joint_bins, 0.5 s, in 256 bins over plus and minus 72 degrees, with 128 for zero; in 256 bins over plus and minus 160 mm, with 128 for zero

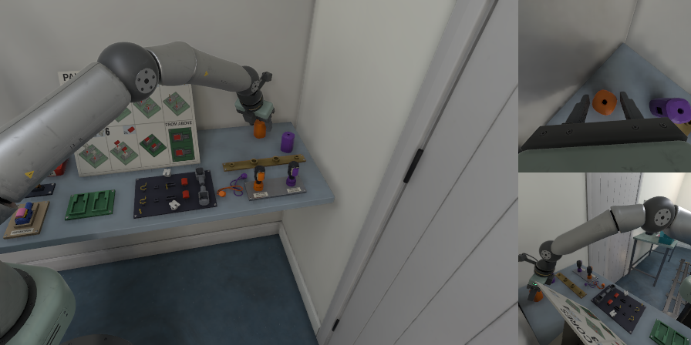R joints 30 66 0 52 6 34 -10, 743 -392 41, 44 -19 -88, -40 -92 0, 56. Torso joints 353. Base. Camera -150 -444 617, 75 4 -66, 10 -99 5

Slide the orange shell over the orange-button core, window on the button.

128 129 127 127 128 128 129 37 128 128 128 128
